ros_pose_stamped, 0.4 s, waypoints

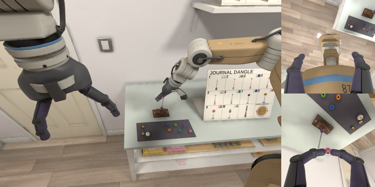R 468 -315 160, 36 13 -92, -33 94 1, 11, tips 0 -14 130, 0 13 131. L 283 23 384, 0 0 -100, 0 -100 0, 126, tips 0 75 146, 0 -74 147. Base. Camera 95 -36 607, 68 -29 -67, -40 -92 0
right_pose: {position: {x: 0.4683, y: -0.3154, z: 0.1603}, orientation: {x: -0.163, y: 0.967, z: 0.036, w: 0.191}}
right_gripper: {position: 0.0105}
right_thumb: {thumb_x: 0.0000, thumb_y: -0.0144, thumb_z: 0.1297}
right_index: {index_x: 0.0000, index_y: 0.0128, index_z: 0.1306}
left_pose: {position: {x: 0.2833, y: 0.0227, z: 0.3836}, orientation: {x: -1.000, y: 0.000, z: 0.001, w: 0.001}}
left_gripper: {position: 0.1261}
left_thumb: {thumb_x: 0.0000, thumb_y: 0.0746, thumb_z: 0.1460}
left_index: {index_x: 0.0000, index_y: -0.0740, index_z: 0.1466}
base: {forward: 0.0000, left: 0.0000, turn_left: 0.000}

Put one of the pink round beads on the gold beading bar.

right_pose: {position: {x: 0.4820, y: -0.3385, z: 0.1631}, orientation: {x: -0.166, y: 0.967, z: 0.033, w: 0.189}}
right_gripper: {position: 0.0000}
right_thumb: {thumb_x: 0.0000, thumb_y: -0.0116, thumb_z: 0.1286}
right_index: {index_x: 0.0000, index_y: 0.0089, index_z: 0.1285}
left_pose: {position: {x: 0.2835, y: 0.0229, z: 0.3836}, orientation: {x: -1.000, y: 0.000, z: 0.001, w: 0.001}}
